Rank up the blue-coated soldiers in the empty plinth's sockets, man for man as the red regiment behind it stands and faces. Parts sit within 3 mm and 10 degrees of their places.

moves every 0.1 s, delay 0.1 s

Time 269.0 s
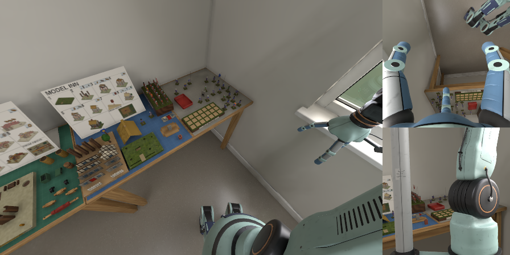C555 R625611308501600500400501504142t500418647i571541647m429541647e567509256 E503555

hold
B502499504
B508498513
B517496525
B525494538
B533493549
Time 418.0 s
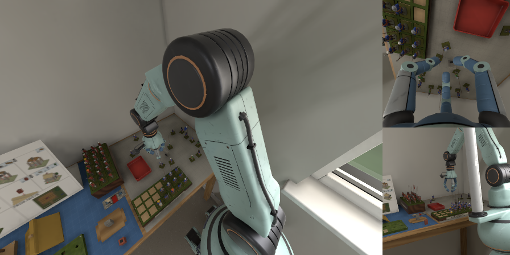C546 R454638338500600500458500591033t500476647i521512647m479512647e504519294 E459546

R498510500t500506498i493496497m507496497
R498518500500501500500t500502499i497499499m503499499
R500526500t500504499i495497498m505497498
R500535501t500500501i501500501m500500501
R500539500t500503499i496498499m504498499
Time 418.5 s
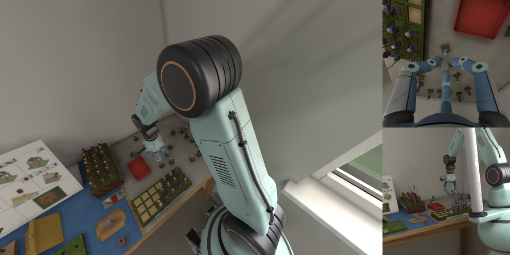C546 R453646338500600500459500591024t500480646i517510645m483510645e500522297 E459546

R500537500t500498501i503502502m497502502
R500531500i502501501m498501501
R500520500
R501511499
R501505499
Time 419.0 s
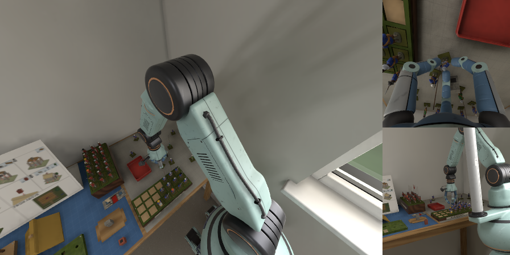C546 R453663338500600500459500591025t500479646i518510646m483510646e492530304 E459546

R500502500
hold
hold
R500499500t500505500i496498500m504498500
hold
R500499500t500505500
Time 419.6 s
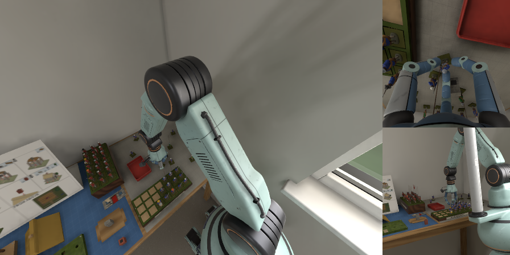C546 R453664338500600500459500591025t500480647i518510646m483510646e492531305 E459546

Rt500505500i496498500m504498500
Rt500505500i496498500m504498500
Rt500505500m504498500
Rt500505500i496498500m504497500
Rt500505500i496498500m500499500
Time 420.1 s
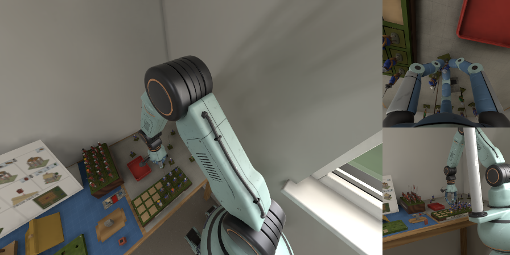C546 R453664338500600500459500591010t500488647i512507646m489507647e492531305 E459546

Rt500501499i498499499m502499499
Rt500504497i495497496m506496496
Rt500506496i493496495m510494494
hold
R500498500i494498497
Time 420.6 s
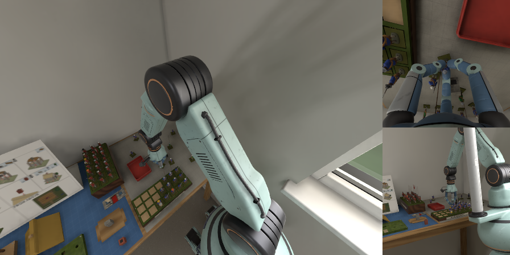C546 R453664338500600500459500591006t500490646i510505645m489507646e492531305 E459546

R500495500
R500492500i494499498
R500491500
R500494500
hold
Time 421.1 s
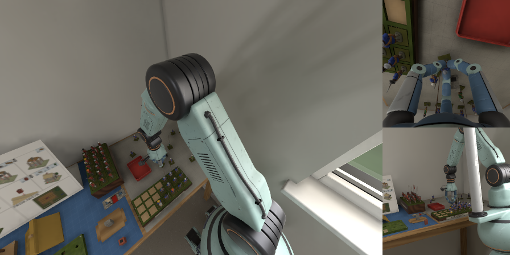C546 R453661338500600500459500591006t500490646i509505645m489507646e493529304 E459546

hold
R500493500
R500483499500499500500m508494495
R501468494500496500500
R501456487500491500500
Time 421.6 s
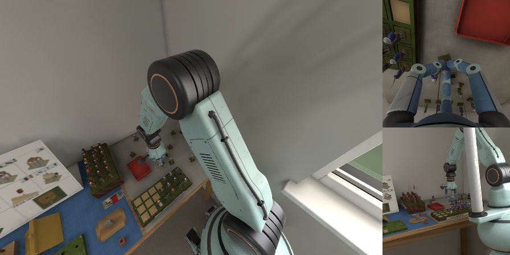C546 R453656338500600500458500591006t500490646i509505645m489507646e497525300 E459546

R501451473501482500500
R501455459501473500500
R502468450501466500500
R503482445501463500500
R502499444500462500500
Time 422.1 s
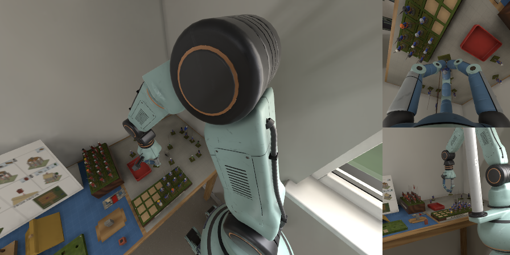C546 R454635321499600502427498568006t500490646i509505645m489507646e509514285 E459546

R502513447500463500500
R502527457500470500500
R501536468500478500500
R500538482500487500500i495500498m508493495
R500534493
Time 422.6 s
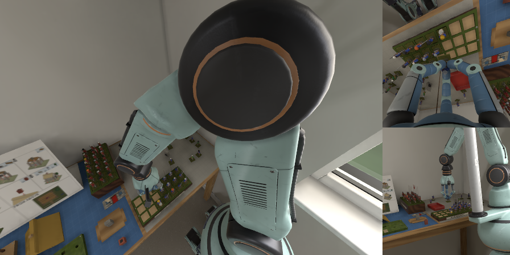C546 R455643296498600503401497514006t500490646i509505645m489507646e509513279 E459546

R500525498499499500500
R500515500
R501507500
R501502500
hold
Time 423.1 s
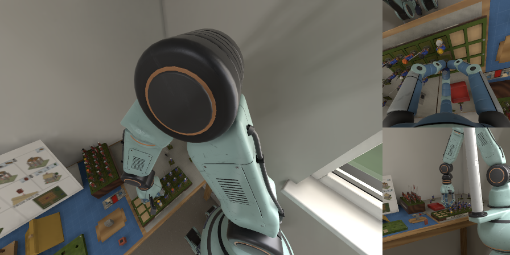C546 R455655294498600503400497510006t500490646i509506645m489506646e499517282 E459546

hold
R499502499501498500500
R498504497501496500500t499505497i497499498m509494495
R498505497
R499506499500498500500
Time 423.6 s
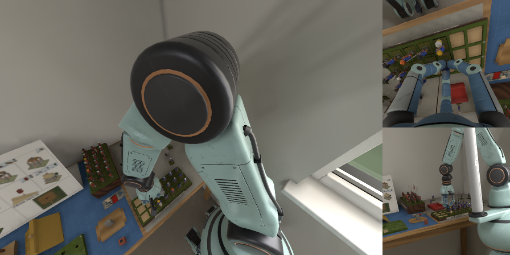C546 R455657293497600503400497506006t500490646i509506645m489506646e498518282 E459546

R500505501
R500504502
R500503502
R499503501
R500503500
